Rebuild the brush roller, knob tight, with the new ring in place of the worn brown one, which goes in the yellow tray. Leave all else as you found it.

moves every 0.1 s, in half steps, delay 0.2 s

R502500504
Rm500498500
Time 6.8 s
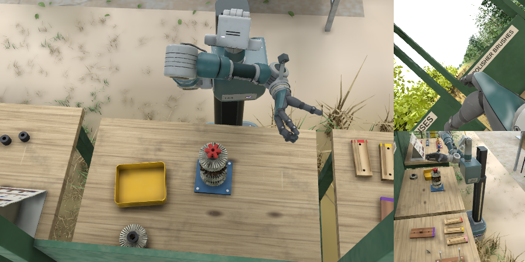C561 R568766402571491430430480432096t515488623i521606624m504606625r487607622l472604602e478746445

Ri498500500m500481499r500489501l500498501
Ri496500500m500456485r500458494l502476507
Ri495500500m502444462r502436467l506446496
Rm502458456r503448447l507438468
Ri498500500m502481468r502475456l504461454
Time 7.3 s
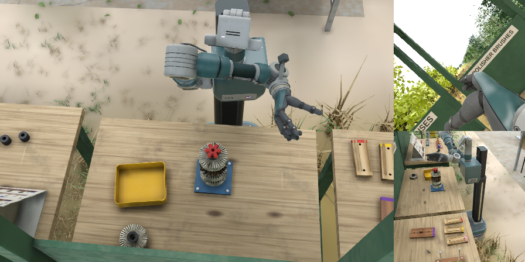C561 R568766402571491430430480432087t515488623i518605624m504574618r487579621l473590608e478746445

Rl502488462
Rm500498493
Rm500500495r500501495l501500494
Rr500500498l500500498 B497501495
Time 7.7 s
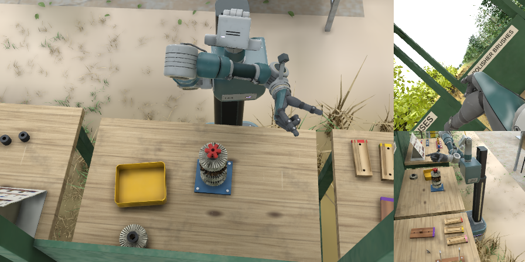C561 R568766402571491430430480432072t515488623i516605624m506544579r490539571l478539563e478746445

Rr500500498 B489505482
Rr500500498 B477511464
Rr500500498 B467517448
B460521436
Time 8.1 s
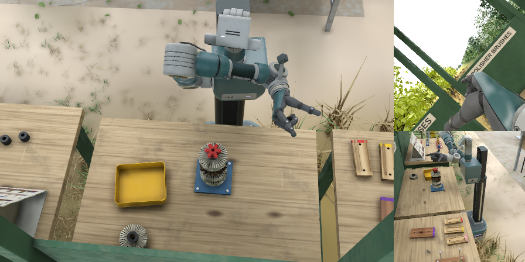C561 R565766403569492428428480434072t515488623i516605624m506544574r490539568l478539560e478746447

Rr500501499 B457523431
B457523431
B461520437
B468516447
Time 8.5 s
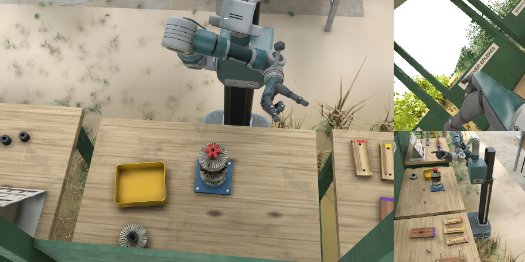C561 R556766414555491417417480448072t515488623i516605624m506544574r490540566l478539560e477746471

R501500497 B477511463
B489506481
hold
hold
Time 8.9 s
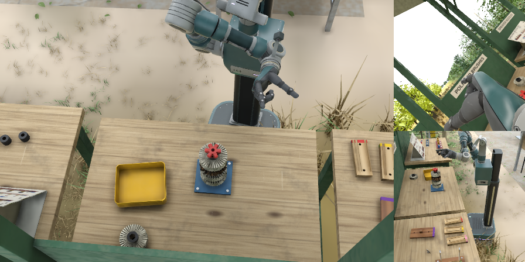C561 R549765423543491410411480460072t515488623i516605624m506544574r490540566l478539560e480746492

hold
hold
hold
hold
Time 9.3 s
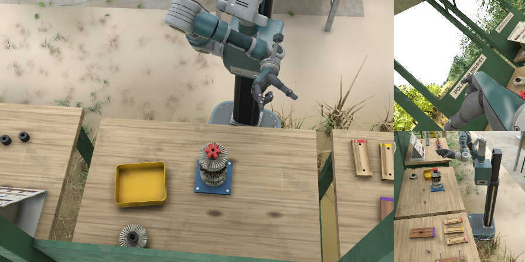C561 R549766421543492410411480460072t515488623i516605624m506544574r490540566l478539560e480746492

hold
hold
R494488501508500503500t500504501i500497501
R484478499519502507500t500509501i499491501
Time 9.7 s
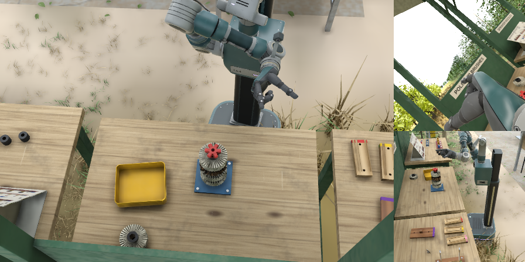C561 R549766422543491410411480460072t515488623i516605624m506544574r490540566l478539560e480746493

R465488496528504509500t500511501i500489501
R452508492534504511500t500513500i500488500
R448524489536502512500t500512500i500487500
R450530488537502514500t500504501i500495501
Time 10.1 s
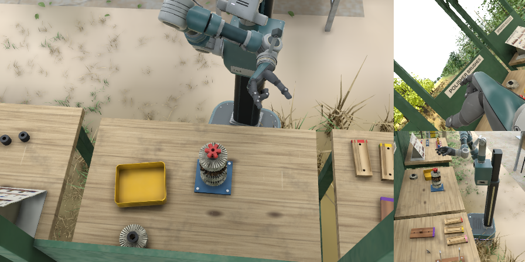C561 R544764421541507409411482459057t515498624i515595625m506544574r490540566l478539560e474746496

R456534490537504514500t500517500i500483500m500500498r500500498l501500498
R457536489537504514500t500502500i500499500m501500500r500499500l501500500
R457538489535504514500t501514499i501487499m500500499r500500499l500500499
R457540489535504514500t500497500i500505500m500500501r500500501l500500501
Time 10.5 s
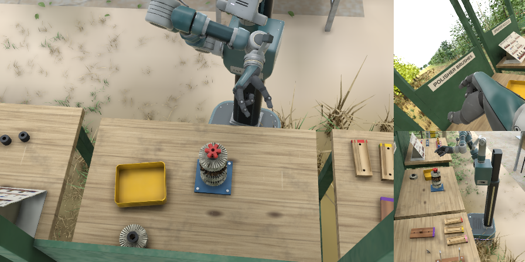C561 R533771418537533413411485456036t515511625i515580626m506544573r490540565l479539559e464749498

R459540488536504512500
R462542489536504512500t499494500
R462542489537504514500
R462542489537504514500
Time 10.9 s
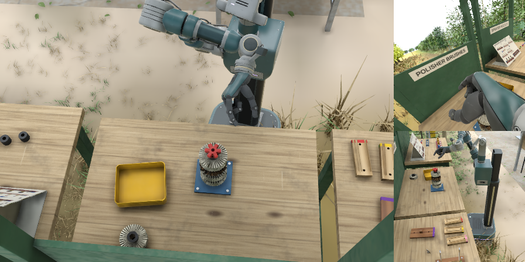C561 R524781416531558424411489455036t515512625i515583626m506544574r490540566l479539560e458752498

R462544489537506514500
R464546488536504512500e500510485
R465546487537504514500
R465546487535504514500
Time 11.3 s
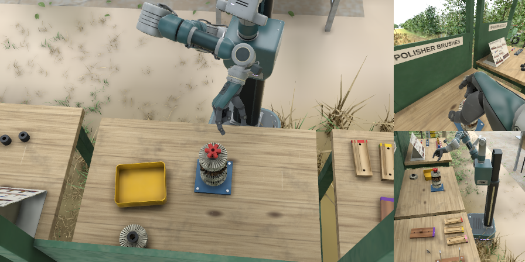C561 R516789414524576439411492455039t515510625i515584626m506544574r490540566l479539560e456754496

R467548487535504514500
R468550488536504512500
R469554490537504514500
R471554489537504514500
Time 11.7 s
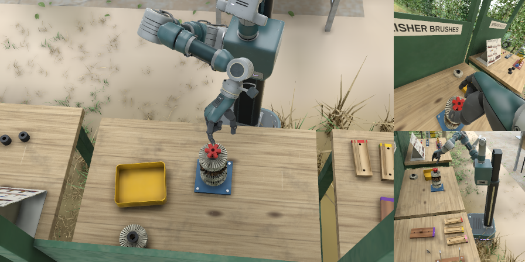C561 R508801412514592464410496456039t515510625i515584626m506544574r490540566l479539560e457757491

R475554489535504513500
R482554491532504512500
R489544494527504511500
R496532497519502509500
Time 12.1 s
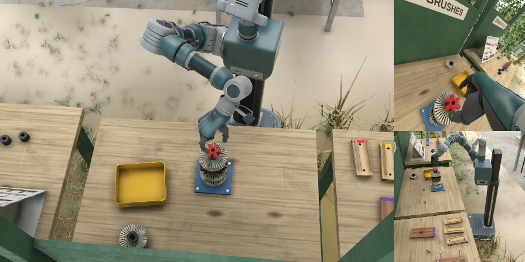C561 R501812411505599488409499458039t515510625i515584626m506544574r490540566l479539560e459761484

R500516500511500504500
hold
hold
hold
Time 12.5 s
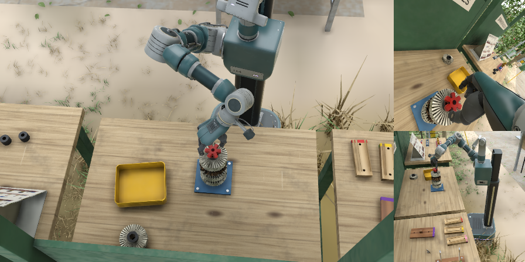C561 R500818410500600500409500459039t515510625i515584626m506544574r490540566l479539560e462764478

hold
hold
hold
R504500500
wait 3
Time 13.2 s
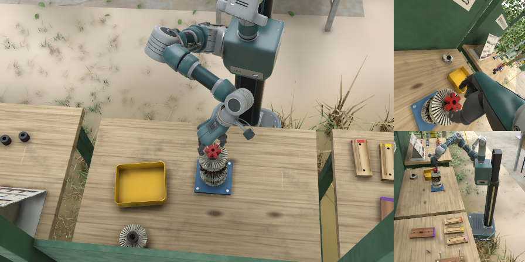C561 R500818410500600500409500458039t515510625i515584626m506544574r490540566l479539560e462764478

R508512507
R512524512500502500500
R510530511
R507524506
R504514503
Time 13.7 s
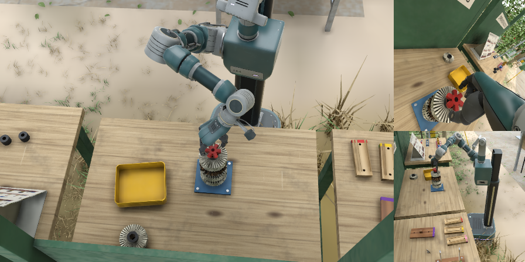C561 R501821411500600500409500459039t515510625i515584626m506544574r490540566l479539560e462764477

hold
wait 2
Rt500507500i500495500
Rt500512500i500490500
Rt500513500i500489500
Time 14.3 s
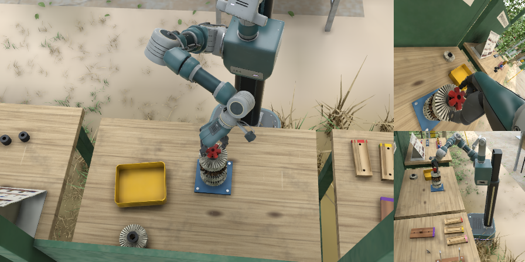C561 R501824412500600500409500459039t515510625i515584626m506544574r490540566l479539560e462765477

Rt500511500i500488500
Rt500510500i500501500
Rt501504499i501493499m500500499r500500499l500500499
Rt501508497i501487497m500500497r500500497l501500497
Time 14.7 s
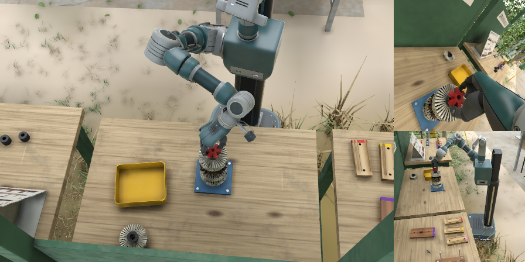C561 R501824412500600500409500459023t515521625i515575626m506544574r490540566l479539560e462765477

Rt501505498i501487498
R503500501500476500500t501509498i501486498m500500497r500500497e485496511
R504498500498434501500m500500497r500500497l501500497
R504498503498400501500t501512498i502486498m500500497
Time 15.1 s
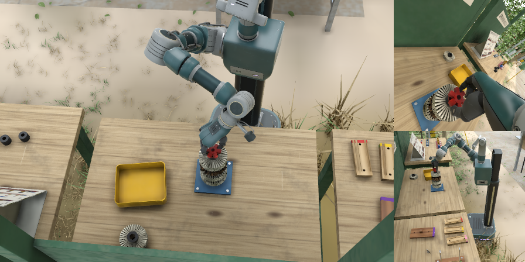C561 R501824412500600500409500459021t514522624i515573625m506544572r490540564l479539557e462765477

R504498503500386500500t502514497i503484496m500500497r500500497
R503498501500410500500t501510498i502489497m500500497r500501497l500500498
R504498500498452501500m500500497l500500498
Ri501490498m500500497r500501497l500501498
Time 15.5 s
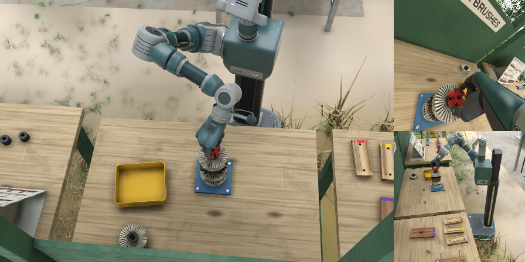C561 R501824412500600501447500415020t514523624i514573626m506544568r490540561l479539555e448769484

Rm500500497
Rt502513498i502487498m500501498r500501498l500501499
R503498501t501506499i501493499m500500499r500501500
R500498500t501500500i501500500m500500502r500500501l500499501
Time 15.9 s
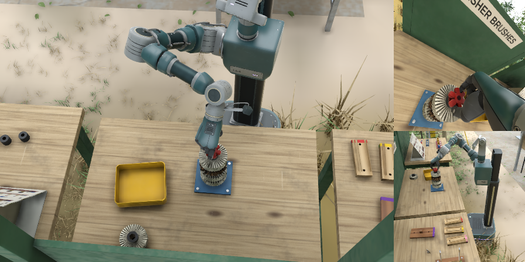C561 R501824412499600500466500406021t513522624i514572625m506544564r490541557l479540552e443772486

Rt500499500i500501500l500499501
Rt500498500i500502500
Rt500498500i500502500
R504498503t500497500i500503500
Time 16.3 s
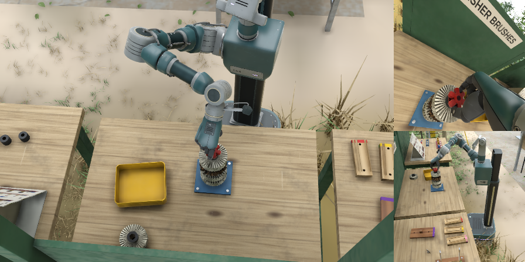C561 R501824412500600500466500406023t514521624i514573625m506544565r490541558l478540553e443772486

R503498507t501490500i501509500m500499503r500500502l501500502
R504500509t501484500i500513500m500499505r500499504l501500503
R511500508t501487500m500500506l501499503
R520500506500502500500t501494500i500505500m500500505l500499503
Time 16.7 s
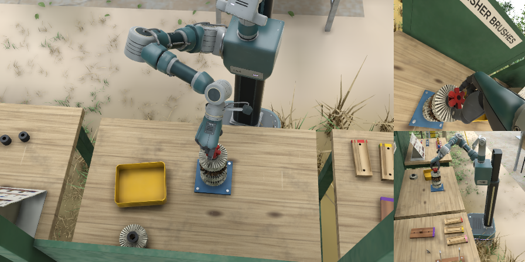C561 R501824412500600500466500406029t514517624i514577625m506544566r490541558l478539553e443772486

R533498509500504500500t501500500m500500504r500500502
R543498515500506500500r500500502l500500502e528482489
R547498529500508500500t500501500i501498500e529478495
R542498547500508500500r500500502l500500502e521478503
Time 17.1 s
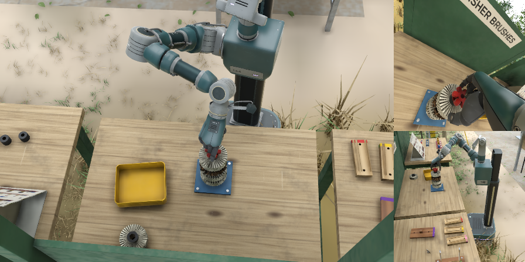C561 R505824414500600500464500407046t515506624i514589625m506543573r491540563l479538557e444771485

R523498558500508500500i501496500
R495498560502510499500r499500502
R470498545502510499500i500494500l500501501
R452500525502510499500
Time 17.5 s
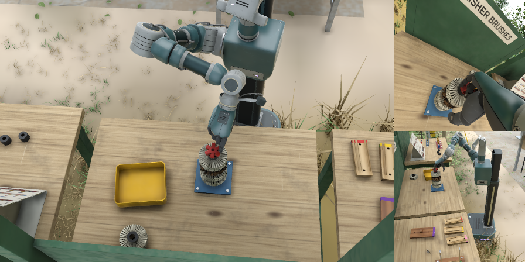C561 R511824423500600499459499409045t515506624i516590625m506543574r491540565l478538559e449766486

R448500498500510500500
R455500470501510502500i498501500
R474500450501510502500i498503500
R501500440500510500500i499507500e527500468
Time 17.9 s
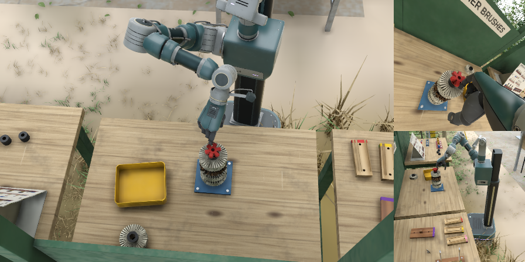C561 R503823427500600500454500411042t515506624i516582625m506543574r490540566l478539560e443768492

R528502443500510500500i500509500
R555502457500508500500i502506500
R565500483500508500500i502504500
R563496512500508500500
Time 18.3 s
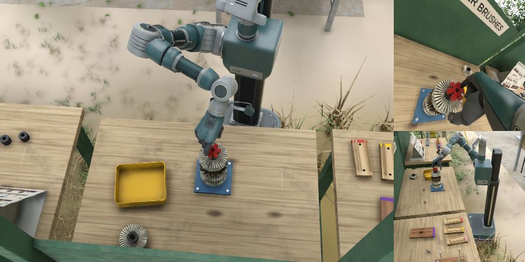C561 R502823415500600500446500416044t515506624i513588625m506543574r490540566l478539560e447768487

R548496537498508501500i502499500
R529498553498508501500i502496501
R501498555500508500500i500493501
R476498549502510499500i499492501e477492531
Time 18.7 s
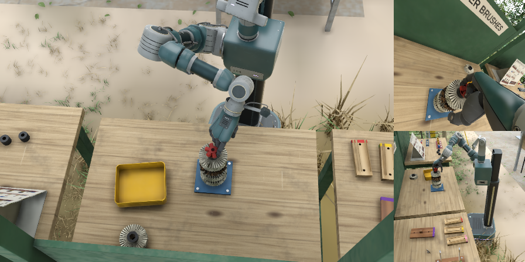C561 R513823418500600500441500419048t515506624i517595625m506543574r490540566l478539560e456765481

R456500529502510499500i499494500e470498530
R446500503500510500500i498497500
R451500476500510500500
R465500454500512500500i497504500
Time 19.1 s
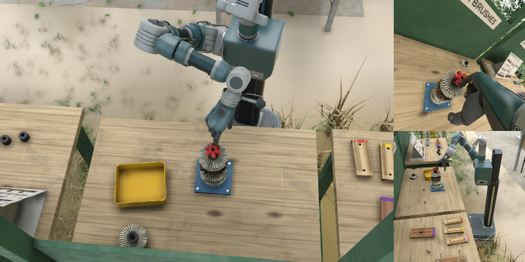C561 R507823426500600500437500423042t515506624i517584626m506543574r490540566l478539560e452763486

R490502441501510502500i498508499
R521502435500510500500i500512499
R547502449500508500500i502507499
R561500476500508500500
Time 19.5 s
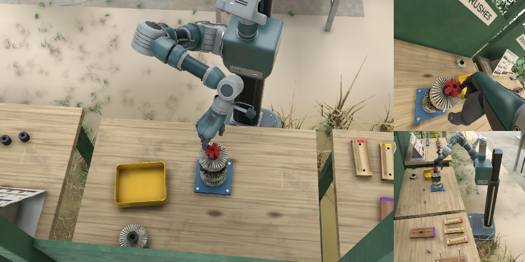C561 R501823418500600500431500428043t515506624i513585625m506543574r490540566l478539560e451765485

R562496504498508501500i503501501
R553496528498508501500i502498501
R533496547500508500500i502496501e519482509
R508498556502508499500i500493501
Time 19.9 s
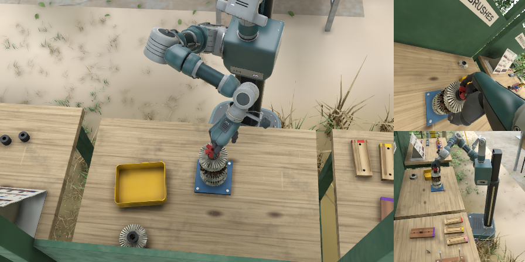C561 R512823414500600500426500432047t515506624i515594625m506543574r490540566l478539560e461764478

R480498551500510500500i499492501
R457500536500512500500i499494500
R447500509502512499500i498497500
R446500483502510499500
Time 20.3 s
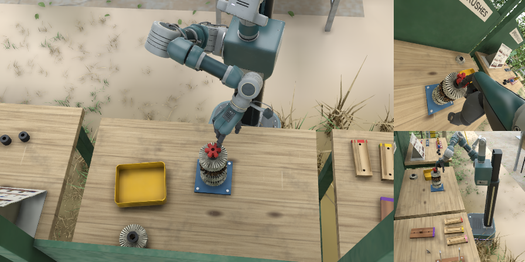C561 R512822423500600499423499437043t515506624i517586626m506543574r490540566l478539560e462761481

R461502459500510500500i497504499
R481502440500510500500i498510499
R511502433500510500500i500513499
R539502442500508500500i502507500
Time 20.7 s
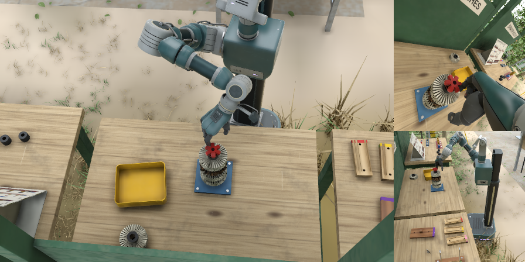C561 R502822421500600500418500443040t515506624i513580625m506543574r490540566l478539560e456763483

R556500469498508501500e555496467
R561496498498508501500i503501501e554490479
R553496524498508501500i503498501
R538498544500508500500i502495501
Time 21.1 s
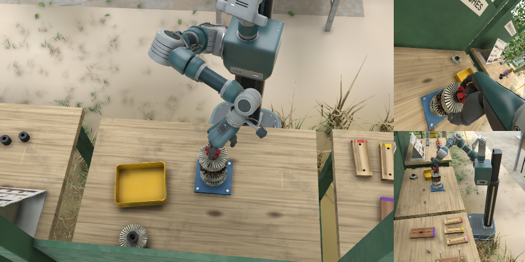C561 R510823411500600500414500449047t515506624i514593625m506543574r490540566l478539560e465764476

R515498555500508500500i500492500
R488498554502510499500i499492500
R463500539502510499500i499494500
R447500518502512499500i498498500
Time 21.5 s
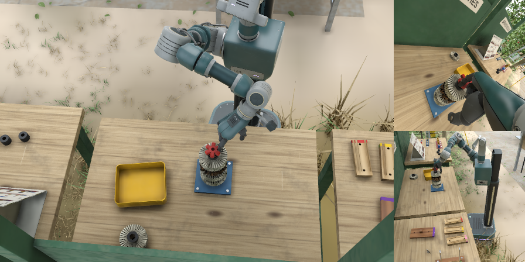C561 R516822419500600500412500453045t515506624i518589625m506543574r490540566l478539560e470761476

R445500490500512500500
R453500465500510500500i497506500
R469502448500508500500i498511500
R491504442498508501500i500515500
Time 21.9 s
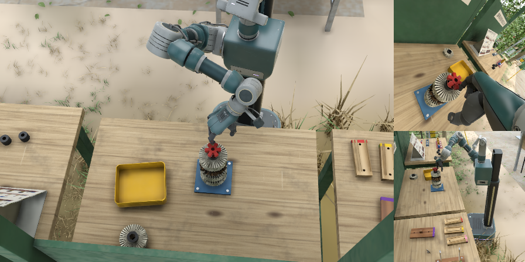C561 R508822422500600500409500459039t515506624i516577625m506543574r490540566l478539560e464761480

R500506453500512500500i502508499
R488500479500524500500e519502489
R479496497500526500500i502502500
R486496504498516501500i501499500
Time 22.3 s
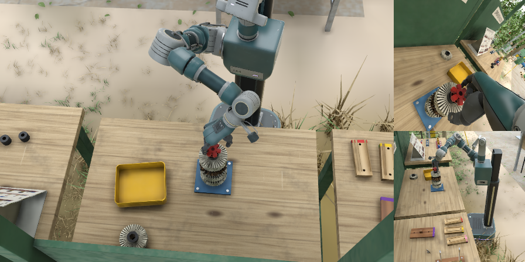C561 R504822413500600500406500466045t515506624i513590625m506543574r490540566l478539560e466764475

Ri500497501
R503500501i500496501
hold
hold
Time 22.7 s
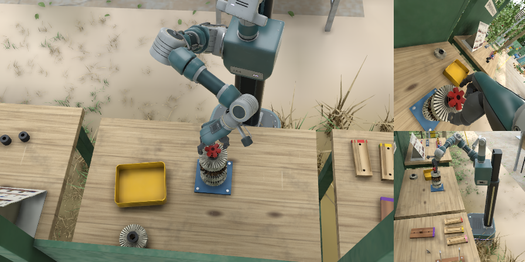C561 R501822412500600500403500478045t515506624i515590625m506543574r490540566l478539560e467764475

hold
Rt500505500i500496500
Rt500511500i500491500
Rt500511500i500490500
Rt500511500i500490500
Rt500509500i500499500
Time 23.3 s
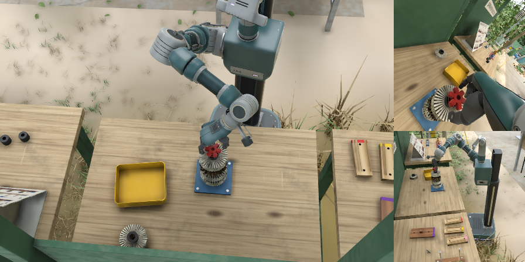C561 R501822412500600500403500478038t515510624i515584626m506543574r490540566l478539560e467764475

Rt500501500i500496499l501500499
Rt501511498i501485497m500500498r500501498l501500498
Rt502518496i502476495m500500497r500500497l501500497
R503500501500476500500t502520495i502477495m500500497
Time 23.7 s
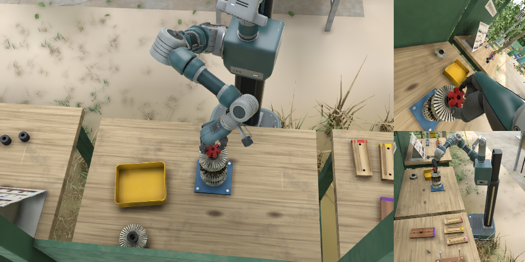C561 R501822412500600500403500477026t514520625i515578626m506543574r490540566l478539560e467764475

R504498503500436500500t502520495i502479495m500500497r500500497l501500497
R504498503500402500500i503479495m500500497r500500497
R503498501500390500500t501513498i503484497m500500497l501500498
R503498501498388501500t501515497i503482496m500500497r500500497l500500498e404536545
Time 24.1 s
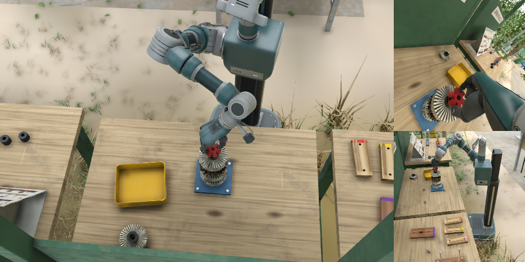C561 R501822412500600500406500467020t515523624i515572625m506543571r490540563l479539557e462764478

R504498503498388501500t501518496i502481495m500500497l500500498
R504500503500388500500t502521494i502479494m500500497r500501497l500500498
R503500501500390500500m500500497l500501498
R503496501497414499500t502522494i503478494m500501498r500501498
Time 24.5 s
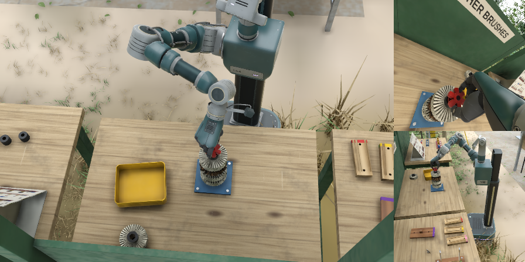C561 R501822412500600500455500411020t514522624i516571625m506543567r490540560l479539554e444771486

R503490501497454499500m500501498r500501498
R503490501
Rt501515497i503484496m500501499r500501499l500501499
R503498501t501510498i502489498m500501499r500501499
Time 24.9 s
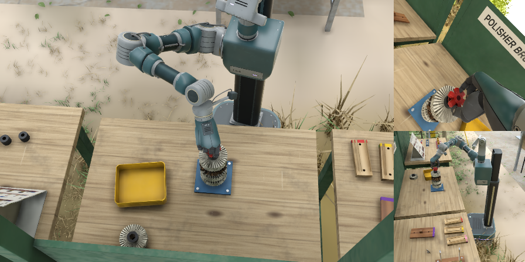C561 R501821412500600499522499402020t514523624i514571625m506544564r490541557l478540552e433782490

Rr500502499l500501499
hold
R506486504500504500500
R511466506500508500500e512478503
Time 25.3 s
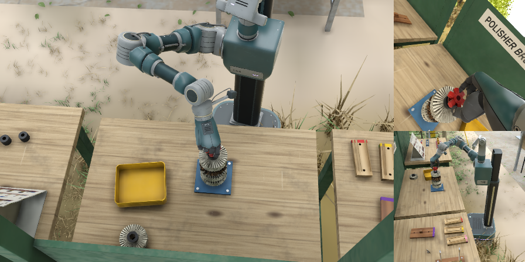C561 R501820412500600500523500403021t514522624i515571625m506545562r490543556l478542551e433782490

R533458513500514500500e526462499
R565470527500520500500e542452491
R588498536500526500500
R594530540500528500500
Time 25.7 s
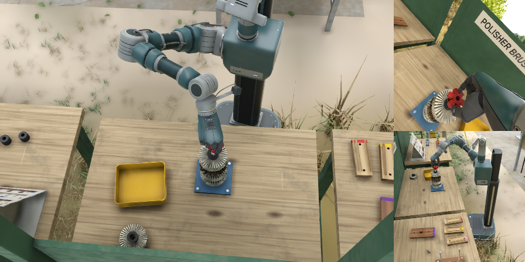C561 R505815414500600500516500401021t514522624i515571625m506545562r490543555l478542551e435777490

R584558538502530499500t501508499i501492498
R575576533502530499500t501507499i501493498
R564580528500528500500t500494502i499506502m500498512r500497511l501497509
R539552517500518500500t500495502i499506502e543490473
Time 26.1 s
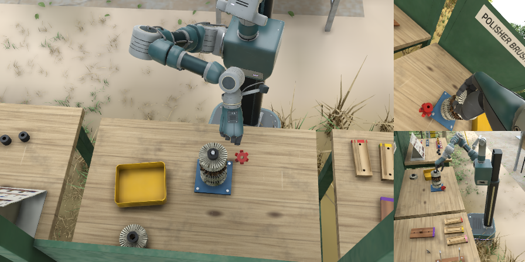C561 R522822421500600500495500400004t516533622i516559623m506545562r490543555l478542551e447769485

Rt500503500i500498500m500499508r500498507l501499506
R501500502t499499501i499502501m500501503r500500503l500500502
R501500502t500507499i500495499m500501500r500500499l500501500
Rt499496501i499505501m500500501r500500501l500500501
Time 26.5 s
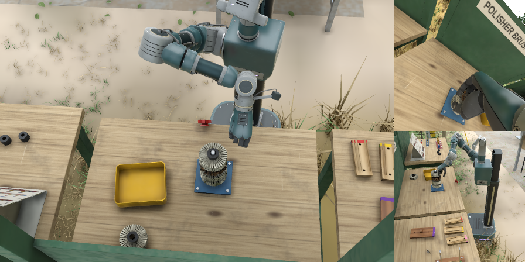C561 R528831424500600500484500401004t516533623i516560624m507543573r490540565l479539559e456767480

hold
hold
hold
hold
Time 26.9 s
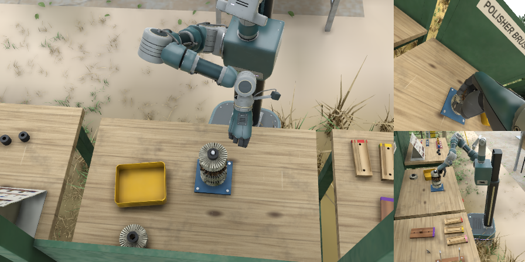C561 R528831424500600500485500401006t515532624i515563625m507543574r490540566l479539559e456767480

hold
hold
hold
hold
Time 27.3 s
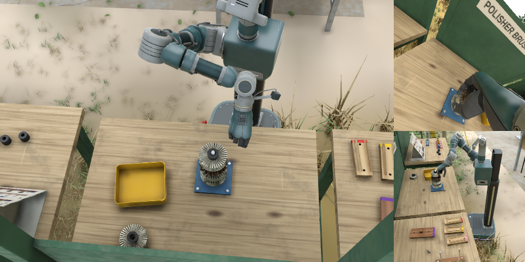C561 R528831424500600500485500401009t515530624i515564625m507543574r490540566l479539560e456767480

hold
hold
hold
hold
